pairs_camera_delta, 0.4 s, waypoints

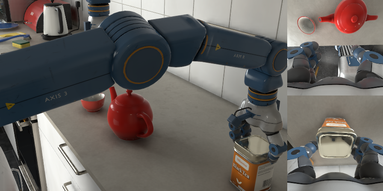R 263 112 770, 7 89 46, -44 -38 81, 75, tips 0 -48 115, 16 50 117, -15 50 117. L -124 -120 973, 0 92 40, 55 34 -77, 69, tips 0 47 116, 15 -45 117, -15 -45 117. Camera 528, 0 -92 -40

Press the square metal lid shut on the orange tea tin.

R: position x=-1 y=+2 z=+1 rotation rx=-0.4 ry=+0.1 rz=+0.0 grip=+1 thumb thumb_x=+0 thumb_y=-1 thumb_z=+0 index index_x=+0 index_y=+1 index_z=+0 middle middle_x=+0 middle_y=+1 middle_z=+0 | L: position x=+1 y=+0 z=+1 grip=+1 thumb thumb_x=+0 thumb_y=+0 thumb_z=+0 index index_x=+0 index_y=+0 index_z=+0 middle middle_x=+0 middle_y=+0 middle_z=+0
